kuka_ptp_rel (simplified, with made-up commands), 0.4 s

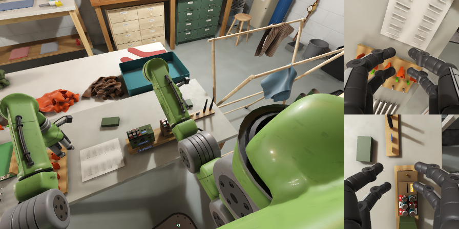R joints 6 -10 87 35 95 144 -64, 501 -353 1047, -8 -42 -90, -98 17 0, 48, tips 18 -36 146, 18 28 146, -18 27 147, -18 -27 147. L joints -4 11 67 31 55 -142 70, 587 163 1019, 0 0 -100, -98 -18 0, 19, tips 18 18 146, 18 -17 146, -18 -18 147, -18 17 147. Torso joints 778. Base. Camera 98 -42 1618, 52 -34 -79, -54 -84 0

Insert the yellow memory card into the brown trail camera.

R: PTP_REL {A1 5.32, A2 5.99, A3 -15.56, A4 2.96, A5 3.04, A6 -17.59, A7 8.26}
R: GRIP(19.2)
R: SET_thumb({thumb_x 0.0, thumb_y 14.1, thumb_z 0.0})
R: SET_index({index_x 0.0, index_y -6.4, index_z 0.0})
R: SET_middle({middle_x 0.0, middle_y -6.0, middle_z 0.1})
R: SET_ring({ring_x 0.0, ring_y 6.0, ring_z 0.0})
L: GRIP(19.4)
